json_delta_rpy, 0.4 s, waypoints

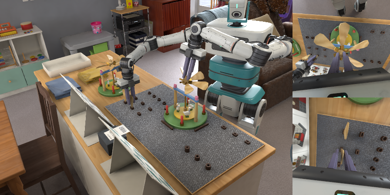R 518 -430 68, 0 0 -100, -97 26 0, 22. L 398 -105 279, 13 -16 -98, 4 99 -15, 15. Base. Camera 1406 550 889, -62 -59 -52, -66 75 -7

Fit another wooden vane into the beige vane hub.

{"right": {"position": {"x": 0.0, "y": 0.0, "z": -0.1}, "grip": 0.04}, "left": {"position": {"x": 0.2, "y": 0.0, "z": 0.3}, "grip": 0.00}}
